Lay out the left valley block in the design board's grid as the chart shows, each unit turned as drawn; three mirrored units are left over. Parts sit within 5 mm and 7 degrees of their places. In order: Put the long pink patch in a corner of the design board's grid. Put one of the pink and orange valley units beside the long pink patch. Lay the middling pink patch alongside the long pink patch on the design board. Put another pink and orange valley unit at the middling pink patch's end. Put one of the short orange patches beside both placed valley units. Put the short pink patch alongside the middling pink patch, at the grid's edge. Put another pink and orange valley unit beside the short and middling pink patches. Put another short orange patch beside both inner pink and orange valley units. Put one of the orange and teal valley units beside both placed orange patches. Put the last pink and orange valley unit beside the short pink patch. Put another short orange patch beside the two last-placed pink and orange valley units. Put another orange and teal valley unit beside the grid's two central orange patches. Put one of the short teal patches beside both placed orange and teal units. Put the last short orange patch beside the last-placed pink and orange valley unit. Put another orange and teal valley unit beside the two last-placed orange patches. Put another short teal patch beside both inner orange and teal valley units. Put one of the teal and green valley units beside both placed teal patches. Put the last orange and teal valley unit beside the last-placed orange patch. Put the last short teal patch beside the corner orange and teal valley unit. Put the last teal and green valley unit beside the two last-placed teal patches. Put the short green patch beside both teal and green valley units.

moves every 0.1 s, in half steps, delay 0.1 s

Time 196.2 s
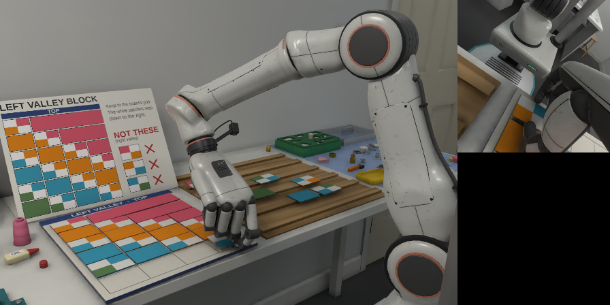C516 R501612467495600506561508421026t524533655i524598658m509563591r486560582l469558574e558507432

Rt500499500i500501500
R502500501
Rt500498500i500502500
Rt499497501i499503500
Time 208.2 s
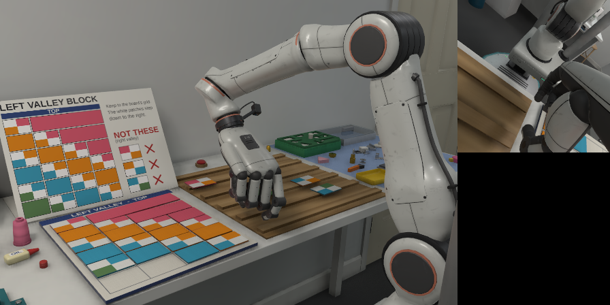C516 R519604491496600503562505422033t522529661i522605663m509562605r486557594l470555584e563508439

R574500580
R573500577501500496500
R574500575501500496500
R574500575501498496500
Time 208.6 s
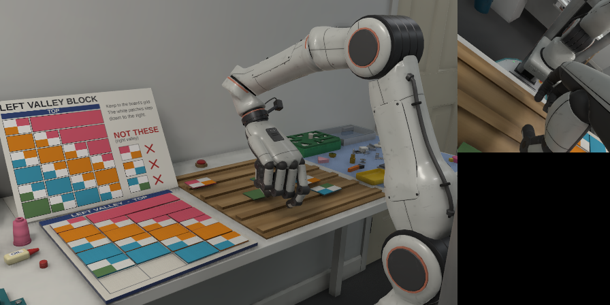C516 R535604508496600502562504422033t522529661i522605663m509562605r486557594l470555584e565510446

R575502578
R573504577501500498500
R573506577501500498500
R572508575501498496500
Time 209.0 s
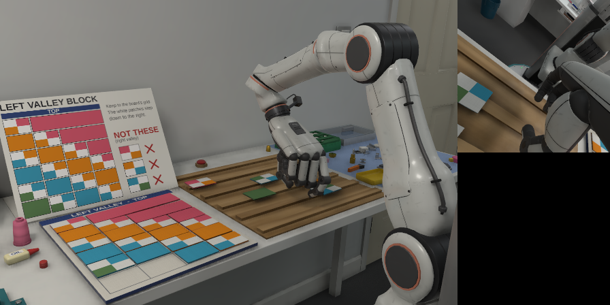C516 R550604524497600501563503422033t522529661i522605663m509562605r486557594l470555584e567514456

R572508575
R564508567
R556506556
R538504536
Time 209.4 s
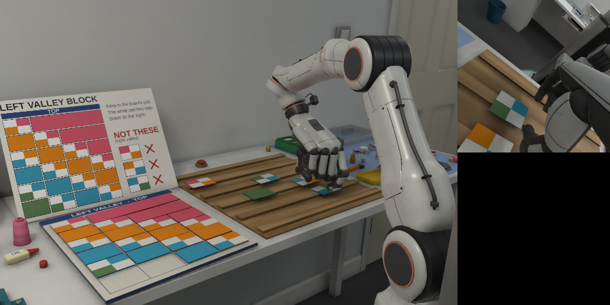C516 R564606540498600501563502422033t522529661i522605663m509562605r486557594l470555584e569519466

R519504518
R506502507
R502500501501500498500
hold
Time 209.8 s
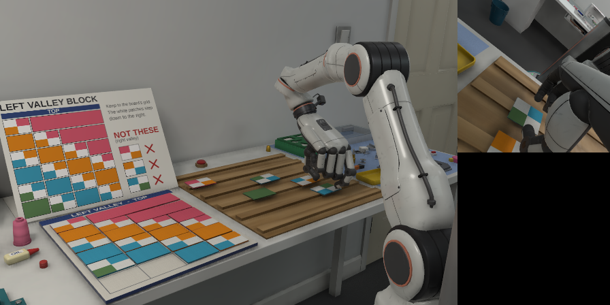C516 R568607544498600501563502423033t522529661i522605663m509562605r486557594l470555584e570521468

hold
hold
hold
R499498497
hold
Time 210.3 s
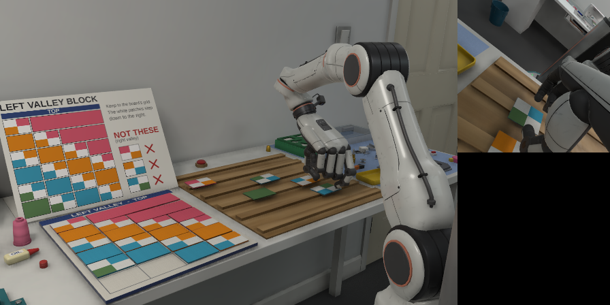C516 R568607544499600501563502423033t522529661i522605663m509562605r486557594l470555584e569521468

hold
hold
R501508498
R499518497
R499520497
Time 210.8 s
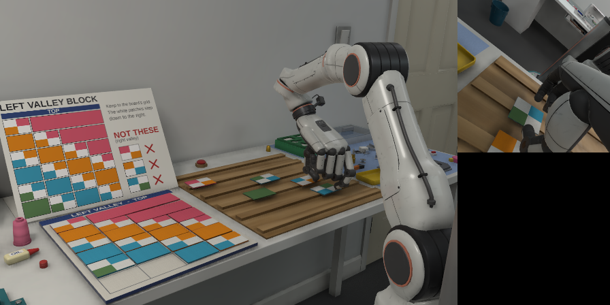C516 R568609544499600501563501422033t522529661i522605663m509562605r486557594l470555584e569521469

R501514498t501502495i501497495
R501510498t501505493i501495493
R501508498i501495495
R501506498t500503498i500496499
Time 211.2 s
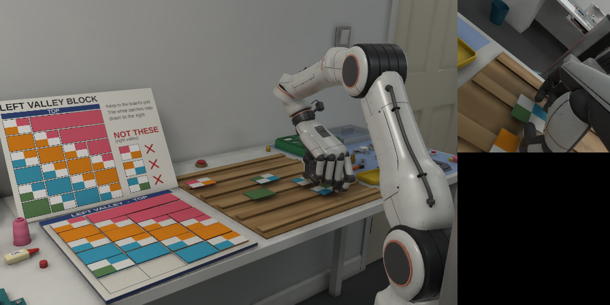C516 R568612544499600501563501423026t523533655i523600656m509562605r486557594l470555584e569522469

R501504498i500495500
R501502498t501502500i501495500
Rt499500502i500498499r500500499
R501502498t500502501i501497498m500500496r500500496l501501497
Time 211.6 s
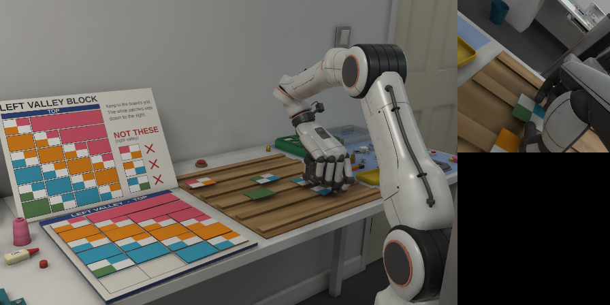C516 R568613544499600501563502422026t523533655i524598657m509562605r486557594l470555584e569522469

Rm500499495l501501496
R501500498t501505497i501495499m500500495r500500496
R501494498m500500495r500500496l501501496
R499486497m500500496r500500496
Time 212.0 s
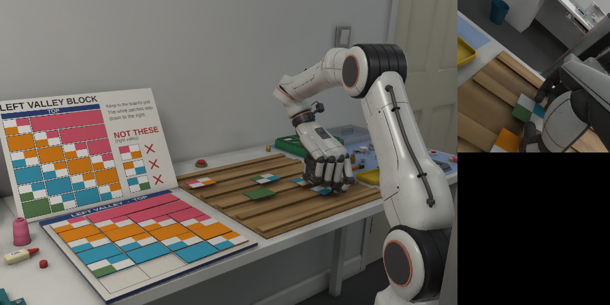C516 R568612544499600501563502422026t523533655i524598656m509562599r486557588l470556580e569522469

R496474494500496500500t500505499m500500496r500501496l500501497
R489468485500490500500m500500496r499501496l500500497
R470468467500472500500
R451472449499456497500m500501497r499501497l500501498
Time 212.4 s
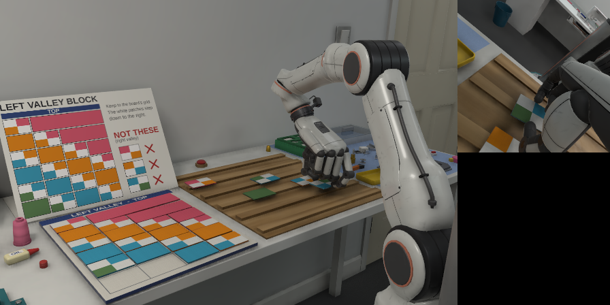C516 R564607540498600501571502430026t523532655i524597656m509562593r486558584l470557576e568518464

R435480435499442497500
R426488425499434497500
R423494421499432497500m500501499r500502499
R423496421499432497500
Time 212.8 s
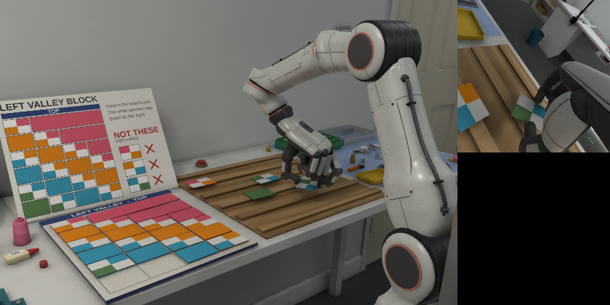C516 R549604525500600500595500470026t523532655i524597656m509563591r486559582l469558574e566509445

R423496421499432497500
R423496421500432496500
R421498421500430496500
R424500419499430497500
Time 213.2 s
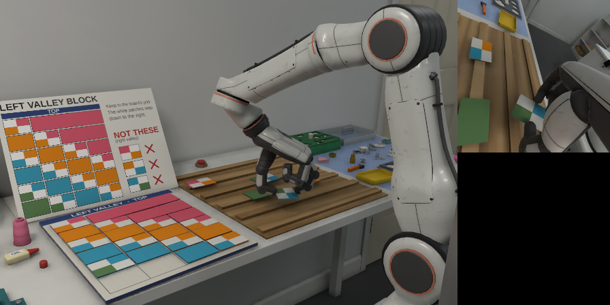C516 R533604508504600502597496523027t523532655i524597656m509563591r486560581l469558574e569504429

R426498420498432499500
R424498419500432500500
R422498419501430498500
R423498421501430498500
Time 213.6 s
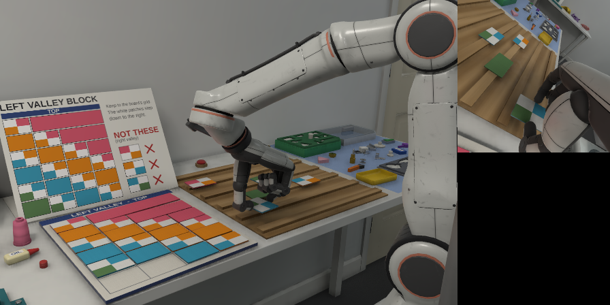C516 R516604490506600505572492569027t523532655i524597656m509563591r486560581l469558574e576502418

R425498422500430500500
R425498422499432502500
R426498420501430503500
R425500422501430503500
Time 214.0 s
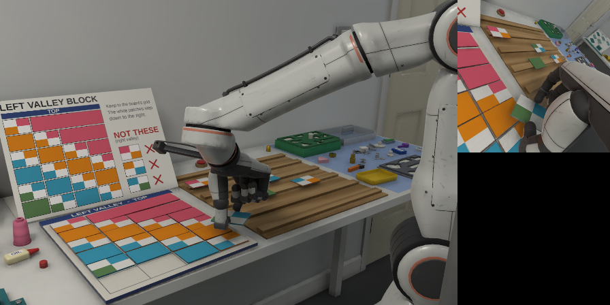C516 R500604473504599510528489596027t523532655i524597656m509563591r486560581l469558574e584502415

R425504422499430504500
R426508425499432504500
R427510423499430504500
R426512425499430504500
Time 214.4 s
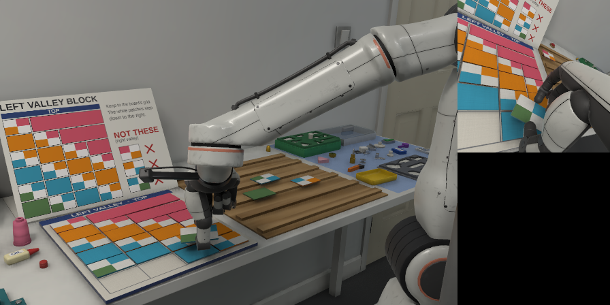C516 R483606456499599512476488596027t523532655i524597656m509563591r486560581l469558574e590502415

R435510435498438506500
R446510445498448506500
R464506465496466505500
R481504482497482503500
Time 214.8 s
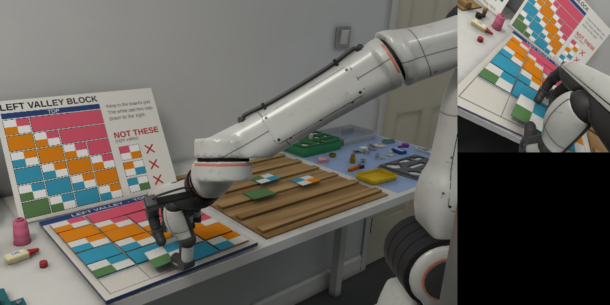C516 R471609443494599511441487580027t523532655i524597656m509563591r486560581l469558574e590502415

R493500497
hold
hold
R501498503499500502500
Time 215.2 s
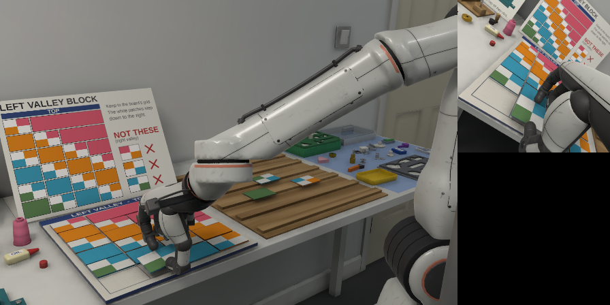C516 R470609443493599510439487578027t523532655i524597656m509563591r486560581l469558574e590502415

hold
R502502505
R503506510t501505498i500496499
R503508508
